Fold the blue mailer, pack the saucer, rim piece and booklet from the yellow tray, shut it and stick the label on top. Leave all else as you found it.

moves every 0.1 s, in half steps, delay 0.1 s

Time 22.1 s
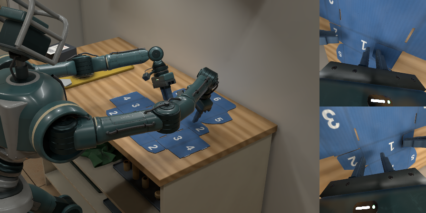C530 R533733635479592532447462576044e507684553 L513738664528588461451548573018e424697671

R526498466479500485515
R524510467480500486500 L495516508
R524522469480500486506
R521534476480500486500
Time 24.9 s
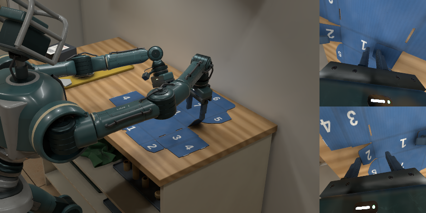C530 R535726632493599510444488582071e503676561 L512738665528588462450547573019e424697671

R456508563518498515500
R458526562522498517500
R463546555526500520500
R471558545527500521500
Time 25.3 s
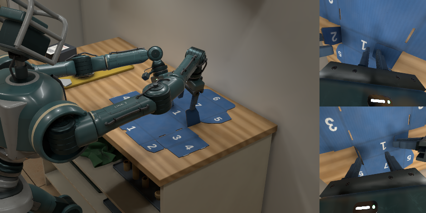C530 R526723645486597521445475580069e500676567 L512738665528588462451547573019e424697671

R484544528526500517500
R493538511520500514500
R501530502512500509500
R501520502
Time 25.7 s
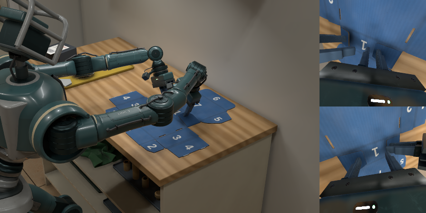C530 R523733651475590537450456574070e502686564 L512738665528588462450547573019e424697671

hold
hold
R501512502 L487482489498500501496
L470450478496500500491
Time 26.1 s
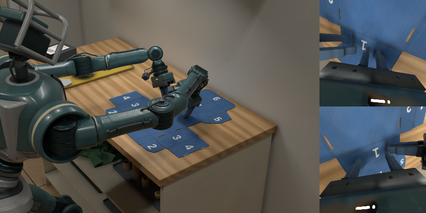C530 R523734651474588539450453573069e503687563 L512738665528588462450547573019e424697671

L447440462495500499500
L426454451495500499497e429512557
L414480442495502499500
L410498440493502497495
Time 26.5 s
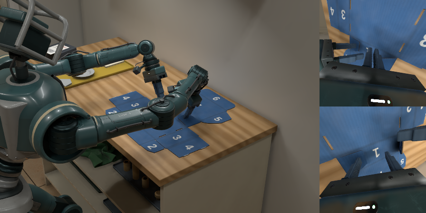C530 R523735651474588539450453573069e503687563 L502728658529587460451550571005e413699680

L410516440
L414526442495500499500
L420536445493500497500
R500506500 L430544453493502497500
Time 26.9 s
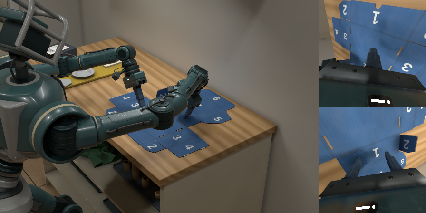C530 R523735651474588539450453573069e503687563 L483729646531585457452553570000e397706688

R497472490 L446550465495502499500
R490434476500500500500e518462464 L464548475e474518499
R480420447494500494500e527448437 L479538485497500499500e477512500
R469438421485500490500e528452422 L490526492
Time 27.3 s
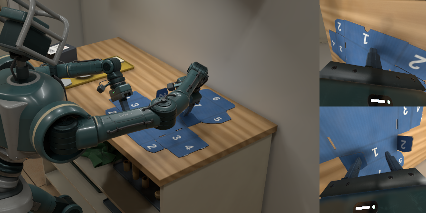C530 R522728649474588539450453573070e505684559 L471739638532583454453556569000e386712690

R462466402481500488500e525462410 L496518498
R459490394480500486500
R457510390478500487500
R457522393478500487500
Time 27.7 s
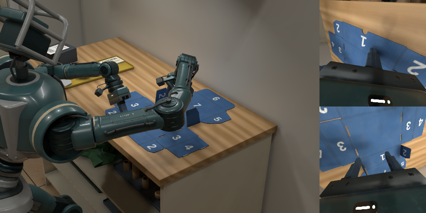C530 R514720630482594528447466578070e510676541 L470741637534582453454558568000e384713690

R459536396478500487500
R461546400478500487500
R466554408478500487500e500500449
R470560420481500488500
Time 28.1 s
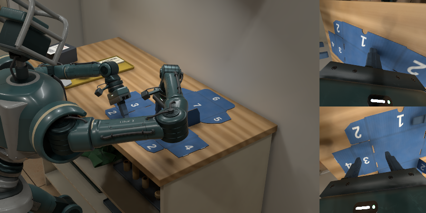C530 R505726608491599514445483582070e511675525 L470741637534582453455558568000e384713690

R477558442
R484554461495500499500
R490542480
R495530491
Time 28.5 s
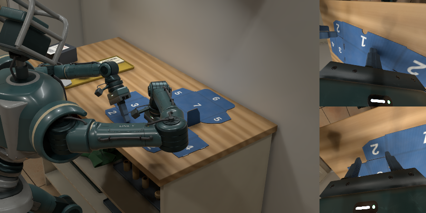C530 R500738595497600506444494583070e511678518 L470741637534582453455558568000e384713690

R499514498
hold
hold
R497506507 L496518498
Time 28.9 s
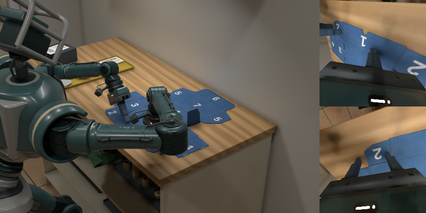C530 R499741594497600505444495583070e511679517 L470741637534582453455558568000e384713690

R491504512 L496520498
R488504519
R485502521
R485502521
